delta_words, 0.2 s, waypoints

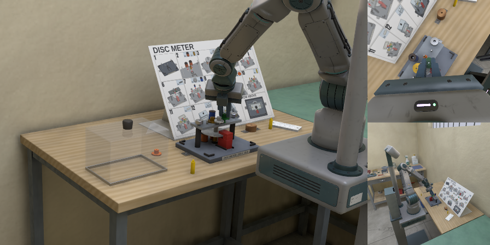R 158 505 1676, 12 84 52, 97 1 -23, 12. Base. Camera 631, 2 31 95, 100 -5 0

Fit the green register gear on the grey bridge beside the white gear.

R down 2 tipaway 0 close 3
